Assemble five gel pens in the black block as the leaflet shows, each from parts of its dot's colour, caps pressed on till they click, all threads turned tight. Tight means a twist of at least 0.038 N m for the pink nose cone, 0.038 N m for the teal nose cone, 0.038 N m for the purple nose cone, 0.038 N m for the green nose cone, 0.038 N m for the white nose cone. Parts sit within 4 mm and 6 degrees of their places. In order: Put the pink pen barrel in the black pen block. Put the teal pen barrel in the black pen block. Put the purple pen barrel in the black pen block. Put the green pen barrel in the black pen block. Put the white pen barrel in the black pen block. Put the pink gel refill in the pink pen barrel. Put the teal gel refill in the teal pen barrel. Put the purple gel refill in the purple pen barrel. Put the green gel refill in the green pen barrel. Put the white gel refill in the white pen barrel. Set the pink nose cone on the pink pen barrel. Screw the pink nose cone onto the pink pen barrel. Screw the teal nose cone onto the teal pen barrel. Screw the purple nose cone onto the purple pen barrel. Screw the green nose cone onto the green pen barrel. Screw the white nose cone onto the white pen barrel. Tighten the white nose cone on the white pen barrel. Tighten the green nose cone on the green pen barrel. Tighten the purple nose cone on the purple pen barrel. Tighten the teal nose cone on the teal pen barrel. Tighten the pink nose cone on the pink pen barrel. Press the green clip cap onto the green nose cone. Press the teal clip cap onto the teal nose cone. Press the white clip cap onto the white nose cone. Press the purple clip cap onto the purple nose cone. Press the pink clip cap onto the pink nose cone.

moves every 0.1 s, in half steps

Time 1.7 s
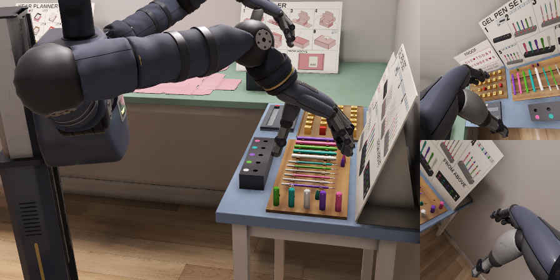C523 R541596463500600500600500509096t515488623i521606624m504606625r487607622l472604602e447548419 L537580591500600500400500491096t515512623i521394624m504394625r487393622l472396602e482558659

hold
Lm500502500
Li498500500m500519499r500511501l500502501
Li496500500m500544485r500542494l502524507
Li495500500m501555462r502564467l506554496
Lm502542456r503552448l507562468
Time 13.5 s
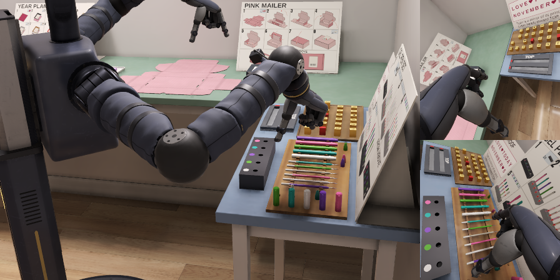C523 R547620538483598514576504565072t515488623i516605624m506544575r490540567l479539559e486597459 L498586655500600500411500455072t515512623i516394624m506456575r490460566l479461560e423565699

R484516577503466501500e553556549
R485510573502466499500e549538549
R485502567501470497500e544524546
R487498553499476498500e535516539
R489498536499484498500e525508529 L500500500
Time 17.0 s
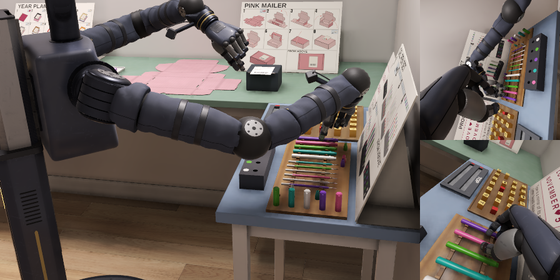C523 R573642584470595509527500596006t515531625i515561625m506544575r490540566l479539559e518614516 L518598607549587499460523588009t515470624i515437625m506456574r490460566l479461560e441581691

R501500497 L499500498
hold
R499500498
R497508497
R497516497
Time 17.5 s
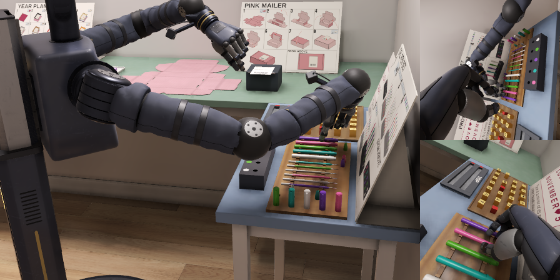C523 R573643584470595508527500596006t515531625i515561625m506544575r490540566l479539559e518614516 L518598606548587499459523588009t515470624i515437625m506456574r490460566l479461560e441581691

R499522498
R499522498
R500518500
R501512502
hold
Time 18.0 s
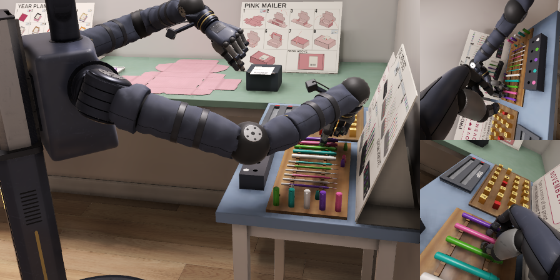C523 R573648584470595509527500596006t515531625i515561625m506544575r490540566l479539559e517616516 L518598606548587499459523588009t515470624i515437625m506456574r490460566l479461560e441581691

hold
Rt500506500i501496500
Rt500507500i501495500
Rt500507500
Rt500502499i500499499
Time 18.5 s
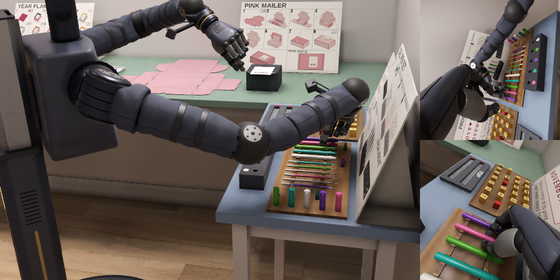C523 R573648584470595509527500596001t515536625i516559626m506544575r490540566l479539559e517617516 L518598606548587499459523588009t515470624i515437625m506456574r490460566l479461560e441581691

Rt500506498i500494498m500500499r500500499
Rt501511496i501489496m500500497r500500497l500500498
Rt501514495i502487495l501500497
Ri502488496m500500497r500500497
Rm500500497r500500497l501501497
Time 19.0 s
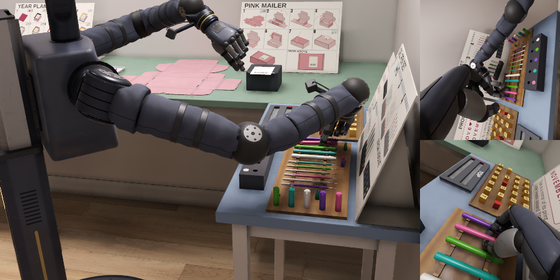C523 R573648584470595509527500596000t515537624i516557625m506544572r490540563l479539557e517617516 L518598606548587499459523588009t515470624i515437625m506456574r490460566l479461560e441581691

Rt501510497i502490497m500500497r500500497
Rt501505498i501494498m500500497r500500497l500500498
Rt501504499i501495498m500500497r500500497l500500498
R499494498m500500497r500501498l500501498
R497488499499498498500m500500497l500501499
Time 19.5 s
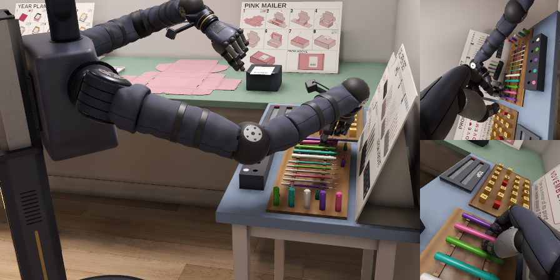C523 R573648584470595509527500596000t515537624i516557625m506544567r490540559l479540553e517616516 L518598606548587499459523588009t515470624i515437625m506456574r490460566l479461560e441581691

R491478499497494486500i500496499r500502500
R485472499493488475500
R478468499494484470500
R475468500493484468500
R470470500494484470500
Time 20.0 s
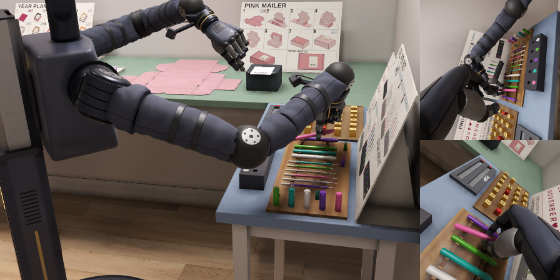C523 R570640583492600502516500599000t515537624i516558625m506544565r490542559l479540553e516616509 L518598606548587499459523588009t515470624i515437625m506456574r490460566l479461560e441581691

R468472498496484470500
R467474497498484469500e489494457
R466476495498484469500
R466476495500484470500
R465478495500484470500
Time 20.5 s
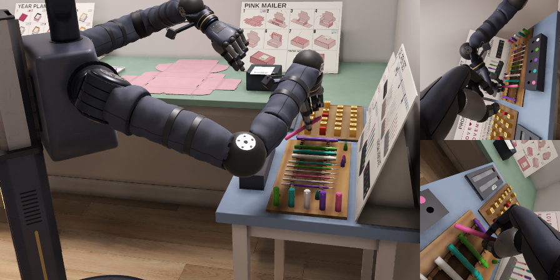C523 R562633582521598500501499600000t515537624i516558625m506544565r490542559l479540553e513615498 L518598606548588499459523588009t515470624i515437625m506456574r490460566l479461560e441582691

R463478498502484470500
R463478498502484470500
R463480496502484470500
R465482495504484469500
R465484495507484470500
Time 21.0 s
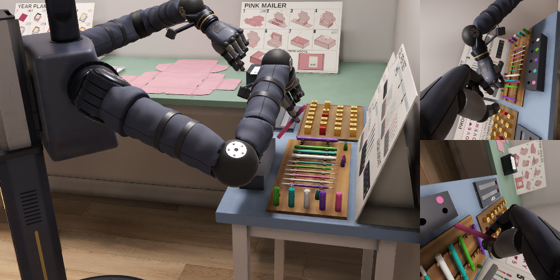C523 R553627581549587508486499599000t515537624i516558625m506544565r490542559l479540553e508615487 L518598606548588499459523588009t515470624i515437625m506456574r490460566l479461560e441582691

R463484496507484470500
R463484496507484470500
R463484496507484470500 L499500503
R463488496509484471500
R463490496511484471500 L500500500
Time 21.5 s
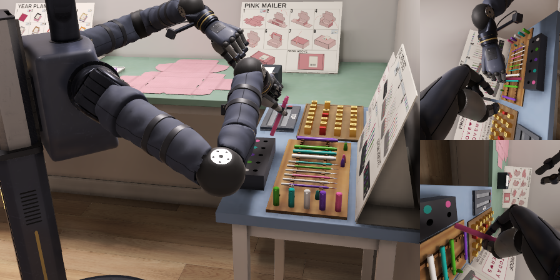C523 R543622581570568522470499595000t515537624i516558625m506544565r490542559l479540553e500613475 L518598607548587499459523588009t515470624i515437625m506456574r490460566l479461560e441582691

R463490496511484471500
R461492497511484471500i501495498
R463498498513484470500m500500501
R470504500514482472500
R480508498514482474500
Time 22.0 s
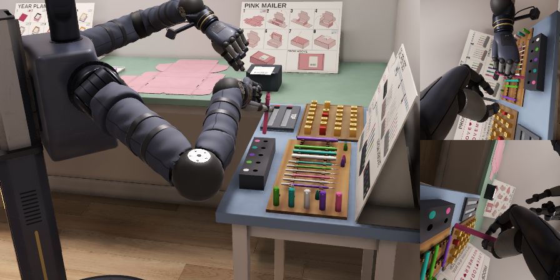C523 R534620581580543541455498589000t515537624i516557625m506544566r490542559l479540553e490608463 L518598607548587499459523588009t515470624i515437625m506456574r490460566l479461560e441582691

R489512498514486474500
R494516500509490484500
R498516501
R500512500
R500510500
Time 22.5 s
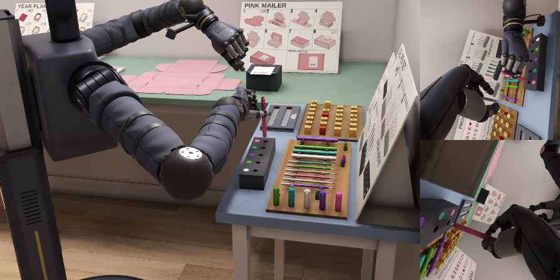C523 R532623581581530550448498586000t515537624i516557625m506544566r490542559l479540553e486606460 L518598607548588499459523588009t515470624i515437625m506456574r490460566l479461560e441582691

hold
hold
R500500500
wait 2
R503500501501500502500
R504500505501500504500
R504502505499500504500
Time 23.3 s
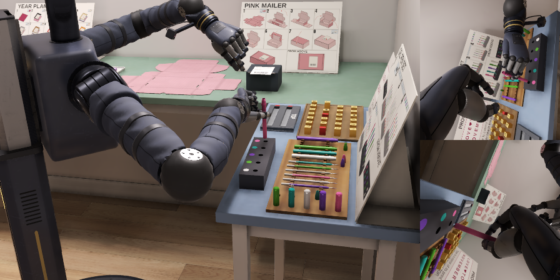C523 R533624581581531550448497586000t515537624i516557625m506544566r490542559l479540553e486606461 L518598607548587499459523588009t515470624i515437625m506456574r490460566l479461560e441582691

R506502504499500504500
R503504503
R500506500
R500508500
R500508500
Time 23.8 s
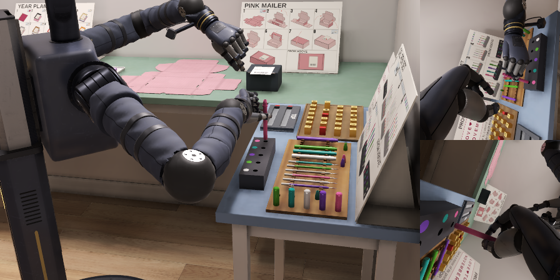C523 R533625582580533550448496586000t515537624i516557625m506544566r490542559l479540553e487607461 L518598607548587499459523588009t515470624i515437625m506456574r490460566l479461560e441582691

R500510500
R500510500
R500508500
R500506500
hold
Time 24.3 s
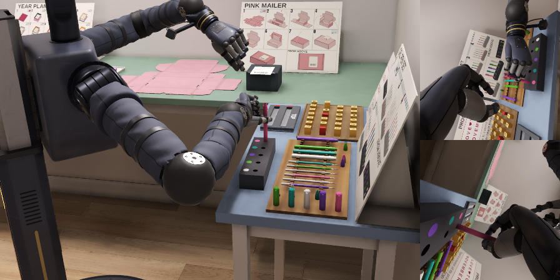C523 R533628582580533550448496586000t515537624i516557625m506544566r490542559l479540553e487609461 L518598607548587499459523588009t515470624i515437625m506456574r490460566l479461560e441582691

hold
hold
R499510498
R499518498t501506498m500500499r500500499
R500524500
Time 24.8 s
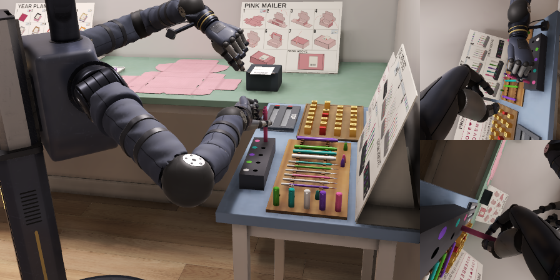C523 R533631582580533550448496586000t515537624i516557625m506544566r490542559l479540553e486609461 L518598607548587499459523588009t515470624i515437625m506456574r490460566l479461560e441582691

R499526503
R499522503
R500514500t500504499i500496499
Rt500501500i500499500
R500502500t500499500i500501500
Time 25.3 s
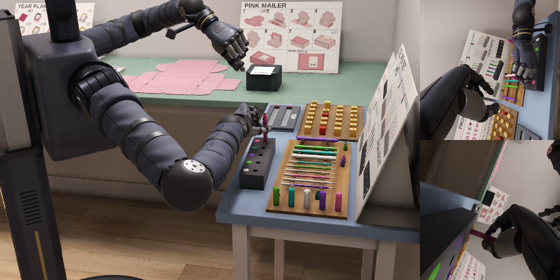C523 R533635582580533550448496586000t515537624i516558625m506544566r490542558l479540553e486612462 L518598607548587499459523588009t515470624i515437625m506456574r490460566l479461560e441582691

Rt500498500i500502500
Rt500498500i500502500
hold
Rt500497500m500500501r500500501l500500501
Rm500501503r500498503
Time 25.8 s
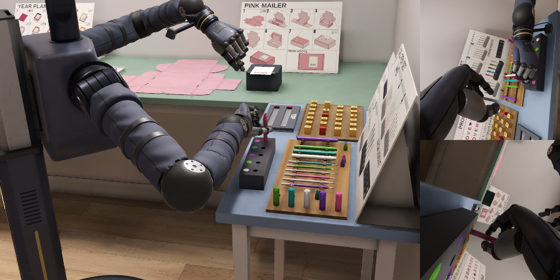C523 R533635582580533550448496586003t515534624i516560625m506544566r490542559l478540553e486612462 L518598607548587499459523588009t515470624i515437625m506456574r490460566l479461560e441582691

Ri499501500m500501504r500497504l500499502
R494498496i499502500m500499506r500498504
R487496494499502503500t500499500r500500502l500500502
R482490489494508513500m500499504r500500502l500500502
R478480486488514521500r500500502
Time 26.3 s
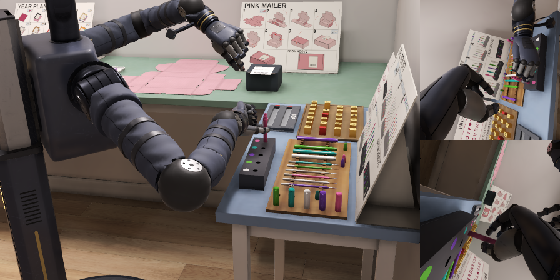C523 R530633580580540545452496588006t515532624i515562625m507544573r490539564l478540556e485611461 L518598606548587499459523588009t515470624i515437625m506456574r490460566l479461560e441582691

R480470484486516526500l500500502
R485462480486516528500
R494462477486516528500r500501501l500500502
R504464475486516528500m500500501r500501501l501499502
R519468474489516529500
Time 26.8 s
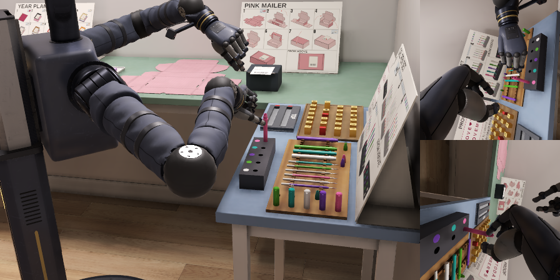C523 R529625573572564527467497594006t515532624i515562625m507544574r490540566l479539559e488605461 L518598607548587499459523588009t515470624i515437625m506456574r490460566l479461560e441582691

R529476475490516531500
R535488479490516531500
R541496484491516529500
R544502487493516528500
R545506489493516530500
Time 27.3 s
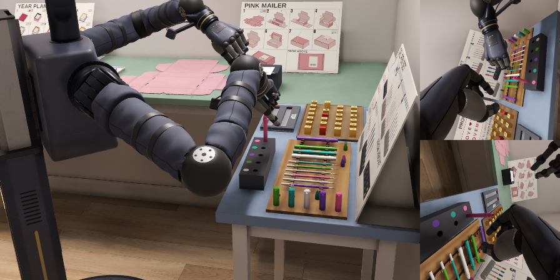C523 R539624567553584511483498598006t515532624i515562625m507544574r490540566l479539560e495608468 L518598607548587499459523588009t515470624i515437625m506456574r490460566l479461560e441582691

R545510491494516532500
R545514495495516529500
R546516497495516529500
R544518498498516530500
R544518499500516530500
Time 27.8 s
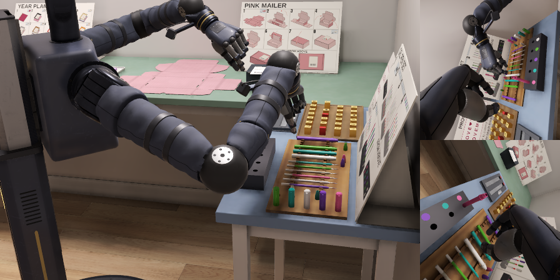C523 R550628566526596502498498600006t515532624i515562625m507544574r490540566l479539560e503613478 L518598607548587499459523588009t515470624i515437625m506456574r490460566l479461560e441582691

R545520501500516530500
R544522504500516530500
R542522505500514530500
R542522506502514529500
R542524506504516528500
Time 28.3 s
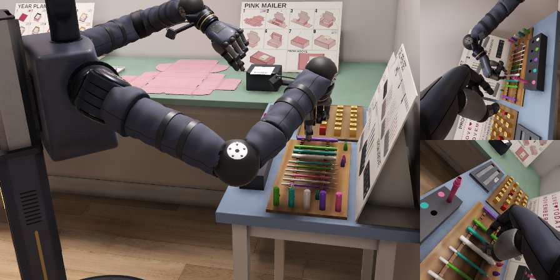C523 R561635567497600501513499599006t515532624i515562625m507544574r490540566l479539560e509615490 L518598607548587499459523588009t515470624i515437625m506456574r490460566l479461560e441582691

R541526507504516530500
R538524506504516530500
R530522508505516528500
R523520507507514525500
R517516505505508515500
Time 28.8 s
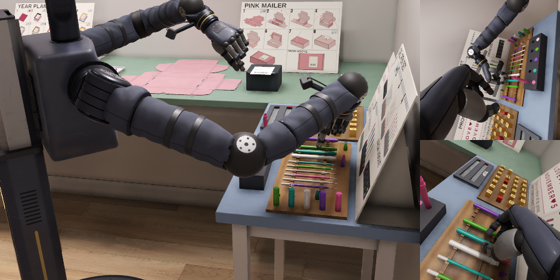C523 R569641569471595508526500596006t515532624i515562625m507544574r490540566l479539560e514617501 L518598607548587499459523588009t515470624i515437625m506456574r490460566l479461560e441582691

R510510503501504504500
hold
hold
R500498500500500500500
R500500500
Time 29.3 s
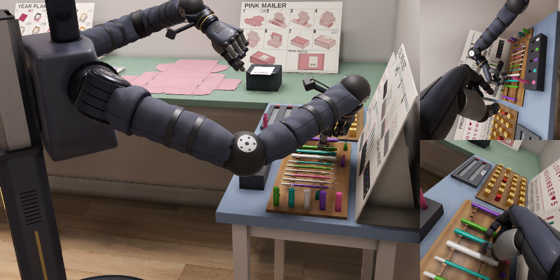C523 R569642569471595509527500596006t515532624i515562625m507544574r490540566l479539560e514617503 L518598607548587499459523588009t515470624i515437625m506456574r490460566l479461560e441582691

hold
R498508501
R496518499500498500500
R497522499
R499522498
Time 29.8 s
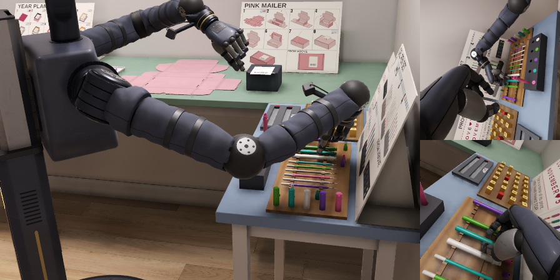C523 R569646569470595508526500596006t515532624i515562625m507544574r490540566l479539560e514618503 L518598607548587499459523588009t515470624i515437625m506456574r490460566l479461560e441582691

R500518500
R500512500
hold
hold
Rt500504500i500497500
